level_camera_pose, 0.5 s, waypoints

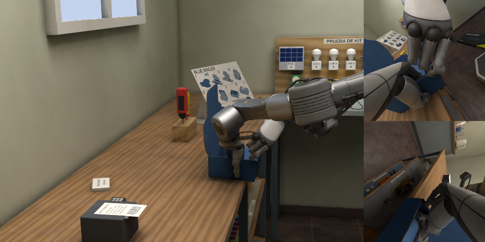R 218 486 1681, -58 73 37, -37 17 -91, 23, tips 15 23 122, 17 77 122, 7 47 80, -11 44 71. L 167 543 1663, 0 100 4, -23 4 -97, 4, tips 17 -41 132, 23 -61 134, 6 -61 134, -11 -62 130. Base. Camera 566, -1 21 98, 100 3 0
R555621670442573537463517409023t500500500i500500500m500500500r500500500 L542636666500600504477504403004t500500500i500500500m500500500r500500500 B500500500

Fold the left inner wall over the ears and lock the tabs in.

R556614678444573540463521410030i499510503 L541637666500600503477503403000t500497499i500501499m500501500
